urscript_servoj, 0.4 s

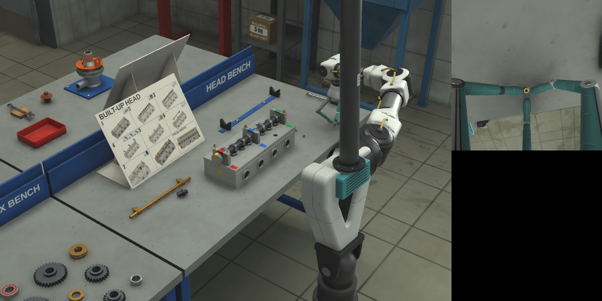R joints 112 74 -122 68 100 -77 117, 514 -717 -3, 0 0 -100, -58 -81 0, 18, tips 0 -15 167, 14 8 168, -13 8 168. Torso joints 279. Base. Camera -750 1268 1388, 58 -61 -54, -73 -69 -2
servoj([1.9554, 1.2877, -2.1244, 1.1880, 1.7441, -1.3449, 2.0488])
rq_move(228)
set_thumb([0.000, -0.015, 0.167])
set_index([0.014, 0.008, 0.168])
set_middle([-0.013, 0.008, 0.168])
set_torso([0.279])
set_base([0.000, 0.000, 0.0000])

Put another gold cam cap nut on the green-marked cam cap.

servoj([1.9149, 1.2758, -2.1196, 1.1759, 1.7482, -1.3141, 2.3047])
rq_move(233)
set_thumb([0.000, -0.013, 0.167])
set_index([0.011, 0.006, 0.167])
set_middle([-0.011, 0.006, 0.168])
set_base([0.000, 0.000, 0.0001])
